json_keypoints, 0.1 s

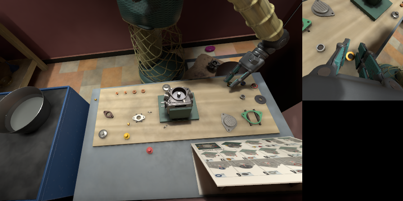R 753 -306 53, -19 -68 -71, -96 26 0, 26. Camera 785 -843 670, -39 29 -87, 74 67 -10
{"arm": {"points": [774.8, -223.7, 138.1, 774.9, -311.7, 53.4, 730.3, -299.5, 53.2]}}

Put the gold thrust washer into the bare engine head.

{"arm": {"points": [774.0, -223.3, 156.8, 771.9, -310.8, 72.2, 731.9, -299.9, 72.0]}}
